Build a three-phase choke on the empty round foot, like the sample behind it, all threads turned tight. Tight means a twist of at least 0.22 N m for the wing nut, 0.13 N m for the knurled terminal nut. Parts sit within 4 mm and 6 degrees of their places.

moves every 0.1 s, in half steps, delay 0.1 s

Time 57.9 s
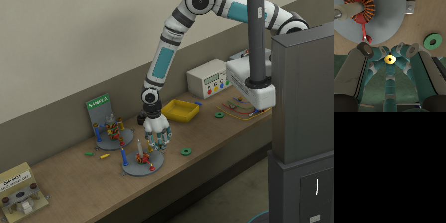C531 R452749587501600501597499477018t500484647i515495646m510513647r490514646l484495646e511605589

R465524468498488501500
R484514487498494501500
hold
hold
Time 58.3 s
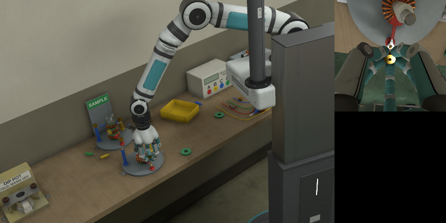C531 R445753580501600501599499485018t500484647i515495646m509514647r489514646l484495646e509610587

hold
hold
Rr506494497
R504498502
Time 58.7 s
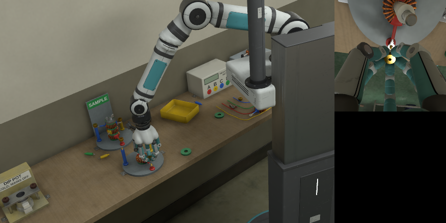C531 R445753580500600500599500485018t500484647i515495646m509514647r489514646l484495646e509610587

hold
hold
hold
R501510502
R502520503
